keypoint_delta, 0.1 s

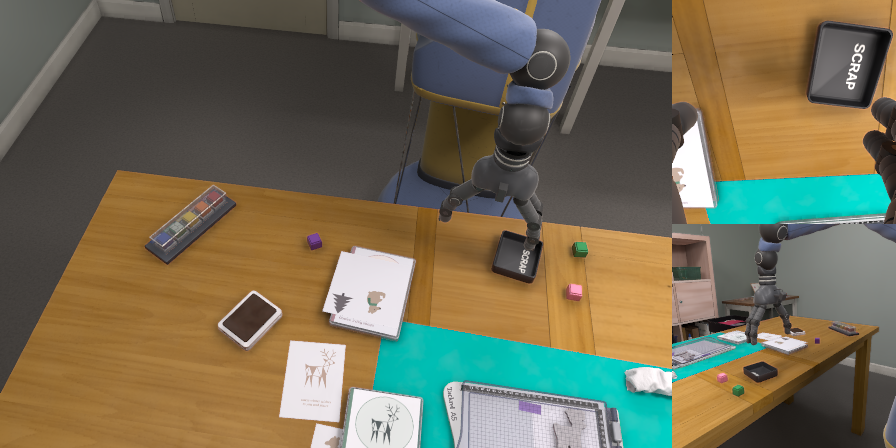R 298 906 717, 0 100 0, 95 0 -32, 143, tips 0 -83 177, 15 82 179, -15 82 179. Camera 1035, 0 78 62, 100 -1 0

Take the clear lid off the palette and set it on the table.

R455500508516500498485500501t500508499i500490499m500490499
